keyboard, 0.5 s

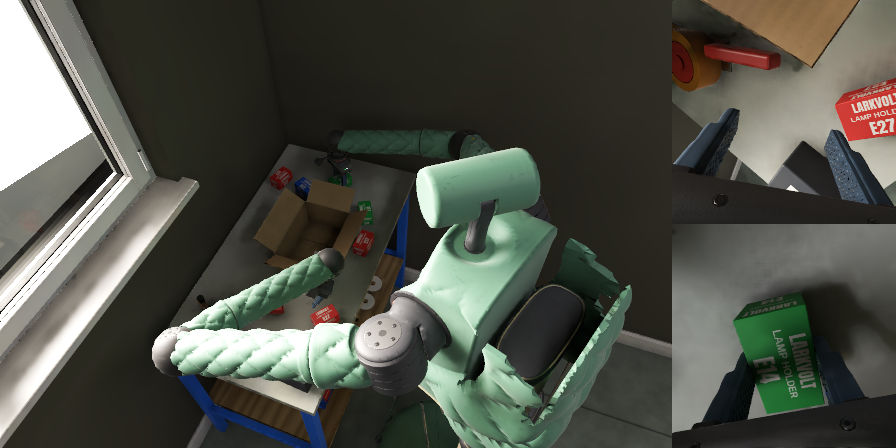R -85 1556 1504, 0 100 0, -54 1 84, 49. L -205 1452 877, -49 87 -5, 86 47 -20, 76. Base. Camera 1597, -5 77 63, 100 7 0

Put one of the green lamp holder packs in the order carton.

R> d1 r41 x4 L> f1
